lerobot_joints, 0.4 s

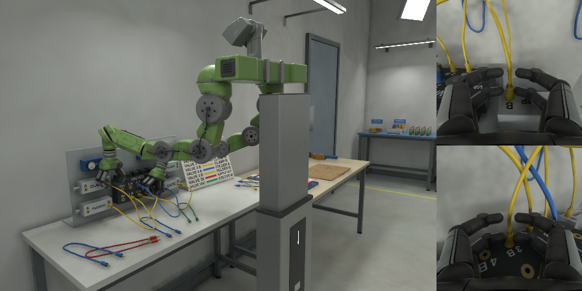R joints -26 28 27 36 52 -92 -39, 584 161 77, 4 47 -88, -2 88 47, 16, tips 19 -16 131, 18 16 131, -18 16 131, -18 -16 131. L joints 19 16 59 34 50 -133 -60, 586 370 173, 5 0 -100, 0 100 0, 16, tips 18 16 130, 18 -16 130, -18 -16 131, -18 16 131. Torso joints 803. Base. Camera -675 1050 578, 65 -74 -16, -75 -66 -2
{"right_j1.pos": -26.0, "right_j2.pos": 28.2, "right_j3.pos": 27.4, "right_j4.pos": 36.4, "right_j5.pos": 52.1, "right_j6.pos": -92.4, "right_j7.pos": -39.4, "right_grip.pos": 13, "right_thumb_x.pos": 18.7, "right_thumb_y.pos": -16.0, "right_thumb_z.pos": 130.9, "right_index_x.pos": 18.4, "right_index_y.pos": 15.9, "right_index_z.pos": 130.7, "right_middle_x.pos": -18.4, "right_middle_y.pos": 16.0, "right_middle_z.pos": 130.6, "right_ring_x.pos": -18.4, "right_ring_y.pos": -15.9, "right_ring_z.pos": 130.8, "left_j1.pos": 19.3, "left_j2.pos": 15.7, "left_j3.pos": 58.6, "left_j4.pos": 33.6, "left_j5.pos": 50.0, "left_j6.pos": -132.8, "left_j7.pos": -59.9, "left_grip.pos": 13, "left_thumb_x.pos": 18.4, "left_thumb_y.pos": 16.0, "left_thumb_z.pos": 130.3, "left_index_x.pos": 18.4, "left_index_y.pos": -16.5, "left_index_z.pos": 130.1, "left_middle_x.pos": -18.4, "left_middle_y.pos": -16.4, "left_middle_z.pos": 130.7, "left_ring_x.pos": -18.4, "left_ring_y.pos": 16.0, "left_ring_z.pos": 130.6, "t1.pos": 802.6, "forward.pos": 0.0, "left.pos": 0.0, "turn_left.pos": 0.0}

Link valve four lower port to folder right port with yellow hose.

{"right_j1.pos": -26.6, "right_j2.pos": 24.5, "right_j3.pos": 33.1, "right_j4.pos": 38.8, "right_j5.pos": 51.8, "right_j6.pos": -98.9, "right_j7.pos": -33.9, "right_grip.pos": 12, "right_thumb_x.pos": 18.6, "right_thumb_y.pos": -16.5, "right_thumb_z.pos": 130.9, "right_index_x.pos": 18.4, "right_index_y.pos": 15.6, "right_index_z.pos": 130.6, "right_middle_x.pos": -18.4, "right_middle_y.pos": 16.6, "right_middle_z.pos": 130.8, "right_ring_x.pos": -18.4, "right_ring_y.pos": -16.5, "right_ring_z.pos": 130.8, "left_j1.pos": 19.9, "left_j2.pos": 11.8, "left_j3.pos": 65.6, "left_j4.pos": 33.3, "left_j5.pos": 53.6, "left_j6.pos": -137.9, "left_j7.pos": -56.9, "left_grip.pos": 13, "left_thumb_x.pos": 18.4, "left_thumb_y.pos": 16.5, "left_thumb_z.pos": 130.3, "left_index_x.pos": 18.4, "left_index_y.pos": -16.9, "left_index_z.pos": 130.4, "left_middle_x.pos": -18.4, "left_middle_y.pos": -16.6, "left_middle_z.pos": 130.7, "left_ring_x.pos": -18.4, "left_ring_y.pos": 16.5, "left_ring_z.pos": 130.7, "t1.pos": 802.6, "forward.pos": 0.1, "left.pos": 0.0, "turn_left.pos": 0.0}
